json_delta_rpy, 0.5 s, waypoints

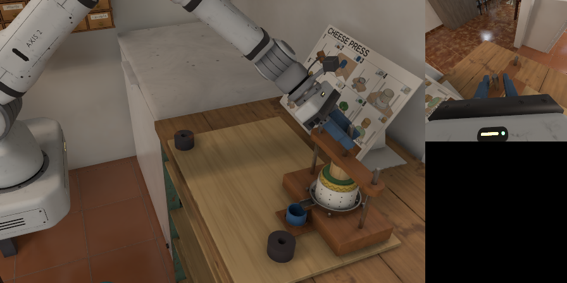R 754 -262 228, 52 -61 -59, -76 -65 0, 30. Camera 274 -793 694, 26 77 -58, 95 -33 -1

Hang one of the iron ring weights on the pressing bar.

{"arm": {"position": {"x": -46.0, "y": 22.2, "z": 42.2}, "rotation": {"roll": -0.1, "pitch": -0.2, "yaw": 0.7}, "grip": 0.67}}
